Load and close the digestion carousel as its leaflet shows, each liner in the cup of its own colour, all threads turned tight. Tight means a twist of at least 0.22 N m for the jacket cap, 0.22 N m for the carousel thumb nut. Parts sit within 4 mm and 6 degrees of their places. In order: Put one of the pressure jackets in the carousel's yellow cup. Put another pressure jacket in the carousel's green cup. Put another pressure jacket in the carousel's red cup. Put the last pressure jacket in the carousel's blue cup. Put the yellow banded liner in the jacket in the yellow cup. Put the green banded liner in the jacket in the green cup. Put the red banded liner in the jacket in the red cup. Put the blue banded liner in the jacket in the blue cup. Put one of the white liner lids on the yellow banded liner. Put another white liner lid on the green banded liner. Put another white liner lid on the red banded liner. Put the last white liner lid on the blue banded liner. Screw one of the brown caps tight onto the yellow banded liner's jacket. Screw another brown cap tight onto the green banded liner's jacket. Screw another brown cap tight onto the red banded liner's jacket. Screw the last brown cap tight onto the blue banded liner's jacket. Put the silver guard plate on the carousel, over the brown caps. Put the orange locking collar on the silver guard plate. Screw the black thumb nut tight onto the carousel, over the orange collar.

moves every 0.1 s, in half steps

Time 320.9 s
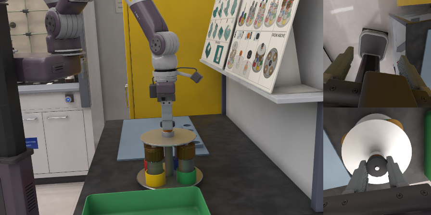C513 R500565484501600499488499401039e464457515 L393552659500600501595500470094e363439629

R498502502502590502500
R498502500502558502500
R498502500502526500500
hold
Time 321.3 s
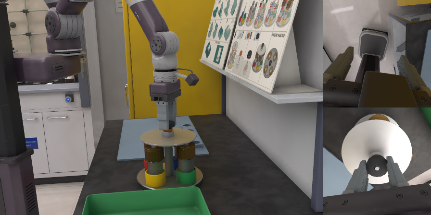C513 R500565484500600500454500411039e464457515 L393552659500600501595500470094e363439629

hold
R498498500500500500500
hold
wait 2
R498498500500500500510
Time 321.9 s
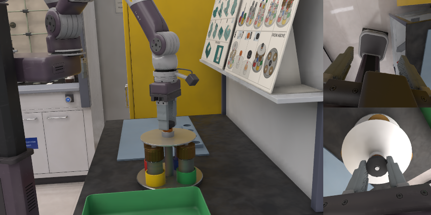C513 R500565484500600500454500411039e464457515 L393551659500600501595500470094e363439630

R498498500500500500509
hold
hold
R498498500500494500500
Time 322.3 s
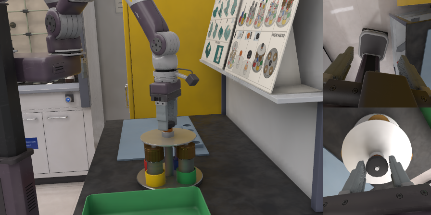C513 R500565484500600500454500411048e464457515 L393551659500600501595500470094e363439630

R498498500502468500500
R498498502502438500500
R498500502500414500500
R498500500500398500500
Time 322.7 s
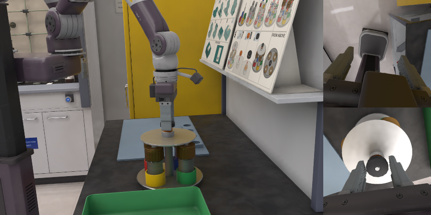C513 R500565484500600500494500400048e464457515 L393551659500600501595500470094e363439630

R498498500500394500500
R498498500502394498500
R498498502502392498500
R496498501500392500500
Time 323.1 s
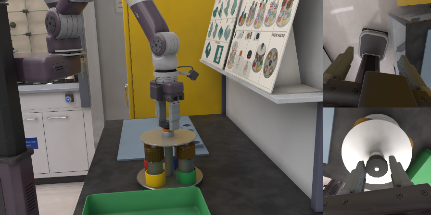C513 R500565484500600500568500426048e464457515 L393551659500600501595500470094e363439630

R496498501500392500500
R498498500502392500500
R498498500502394500500
R498498500500394500500
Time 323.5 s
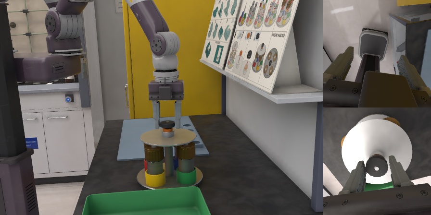C513 R500565484500600501600500499048e464457515 L393551659500600501595500470094e363439630

R498498500500394498500
R498498500500392498500
R498498500500392500500
R498498500500396500500
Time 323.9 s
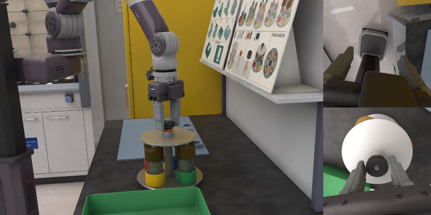C513 R500565484500600500570500571048e464457515 L393551659500600501595500470094e363439630

R498498502500406500500
R498498502500424500460
R498496500500456500460
R498498500500486500460
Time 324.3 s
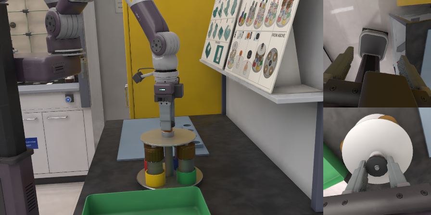C513 R500565484500600500522500598040e464457515 L393551659500600501595500470094e363439630

hold
R498498500500506500500
R498498500500532500500
R498500502500562500500
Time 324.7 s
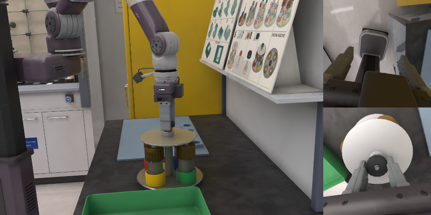C513 R500565484500600500531500595040e464457515 L393551659500600501595500470094e363439630

R498500502500588500500
R498500502500602500500
R498500502500606500500
R498500502500608500500
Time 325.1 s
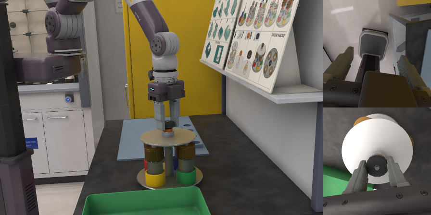C513 R500565484500600500586500551040e464458515 L393551659500600501595500470094e363439630

R498500502500608500500
R498500502500610502500
R498500502500608502500
R498500502500608502500
